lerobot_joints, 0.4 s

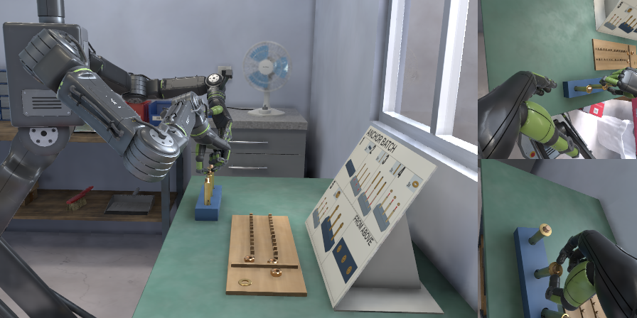R joints 46 36 -63 120 37 -76 35, 420 -60 99, -1 -5 -100, 81 59 -4, 10, tips 18 28 107, 18 62 109, 6 45 64, -10 41 58, -22 40 53. L joints 55 47 -50 77 110 -85 38, 466 183 189, -65 -67 -36, -68 31 66, 96, tips 15 12 123, 21 -106 124, 4 -106 125, -13 -107 122, -28 -104 102. Torso joints 439. Base. Camera 186 -1312 441, 24 94 -23, 97 -24 2
{"right_j1.pos": 45.8, "right_j2.pos": 36.0, "right_j3.pos": -63.2, "right_j4.pos": 120.1, "right_j5.pos": 36.9, "right_j6.pos": -76.4, "right_j7.pos": 34.6, "right_grip.pos": 10, "right_thumb_x.pos": 17.5, "right_thumb_y.pos": 28.4, "right_thumb_z.pos": 107.0, "right_index_x.pos": 18.0, "right_index_y.pos": 62.3, "right_index_z.pos": 108.7, "right_middle_x.pos": 6.0, "right_middle_y.pos": 44.6, "right_middle_z.pos": 64.4, "right_ring_x.pos": -9.6, "right_ring_y.pos": 41.4, "right_ring_z.pos": 57.7, "right_little_x.pos": -21.5, "right_little_y.pos": 40.4, "right_little_z.pos": 52.8, "left_j1.pos": 55.0, "left_j2.pos": 47.0, "left_j3.pos": -50.4, "left_j4.pos": 77.0, "left_j5.pos": 110.2, "left_j6.pos": -85.5, "left_j7.pos": 38.0, "left_grip.pos": 100, "left_thumb_x.pos": 15.1, "left_thumb_y.pos": 12.0, "left_thumb_z.pos": 123.1, "left_index_x.pos": 21.1, "left_index_y.pos": -105.7, "left_index_z.pos": 124.2, "left_middle_x.pos": 4.0, "left_middle_y.pos": -106.2, "left_middle_z.pos": 125.3, "left_ring_x.pos": -12.5, "left_ring_y.pos": -106.9, "left_ring_z.pos": 121.6, "left_little_x.pos": -28.1, "left_little_y.pos": -104.4, "left_little_z.pos": 102.2, "t1.pos": 439.2, "forward.pos": 0.0, "left.pos": 0.0, "turn_left.pos": 0.0}

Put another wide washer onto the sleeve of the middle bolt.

{"right_j1.pos": 45.4, "right_j2.pos": 36.0, "right_j3.pos": -63.4, "right_j4.pos": 119.8, "right_j5.pos": 36.4, "right_j6.pos": -75.8, "right_j7.pos": 34.5, "right_grip.pos": 0, "right_thumb_x.pos": 17.4, "right_thumb_y.pos": 32.1, "right_thumb_z.pos": 105.0, "right_index_x.pos": 18.8, "right_index_y.pos": 57.0, "right_index_z.pos": 106.4, "right_middle_x.pos": 6.0, "right_middle_y.pos": 44.6, "right_middle_z.pos": 64.3, "right_ring_x.pos": -9.7, "right_ring_y.pos": 41.5, "right_ring_z.pos": 57.4, "right_little_x.pos": -21.2, "right_little_y.pos": 40.4, "right_little_z.pos": 52.8, "left_j1.pos": 55.0, "left_j2.pos": 46.9, "left_j3.pos": -50.4, "left_j4.pos": 76.9, "left_j5.pos": 110.2, "left_j6.pos": -85.5, "left_j7.pos": 38.0, "left_grip.pos": 100, "left_thumb_x.pos": 15.0, "left_thumb_y.pos": 11.9, "left_thumb_z.pos": 123.1, "left_index_x.pos": 21.1, "left_index_y.pos": -105.6, "left_index_z.pos": 124.2, "left_middle_x.pos": 3.9, "left_middle_y.pos": -106.2, "left_middle_z.pos": 125.3, "left_ring_x.pos": -12.6, "left_ring_y.pos": -106.9, "left_ring_z.pos": 121.5, "left_little_x.pos": -28.2, "left_little_y.pos": -104.4, "left_little_z.pos": 102.2, "t1.pos": 439.2, "forward.pos": 0.1, "left.pos": 0.0, "turn_left.pos": 0.0}
